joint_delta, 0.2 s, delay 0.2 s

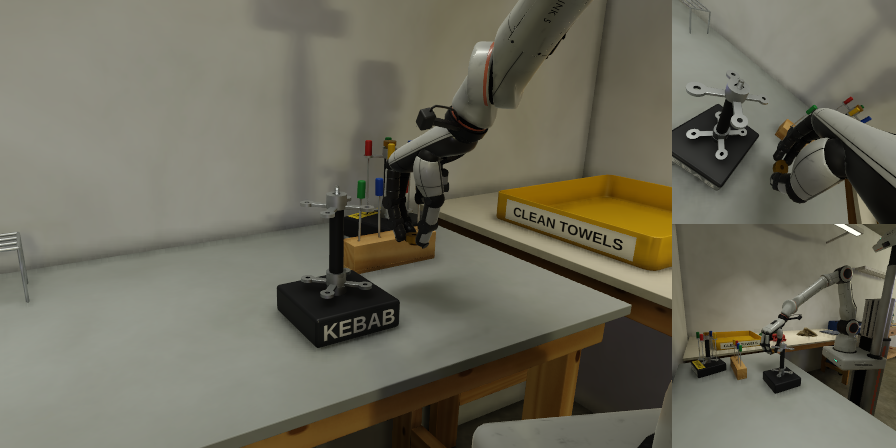R joints -6 10 118 29 23 -54, 619 123 132, 0 0 -100, 91 42 0, 20, tips 21 43 177, 33 83 178, 9 87 178, -14 60 81, -31 59 74. Torso joints 483. Camera -236 371 417, 95 -13 -30, -14 -99 1

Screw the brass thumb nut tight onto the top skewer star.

R533520401510749162485t501508498i499496498m500496499r500500500l501499500
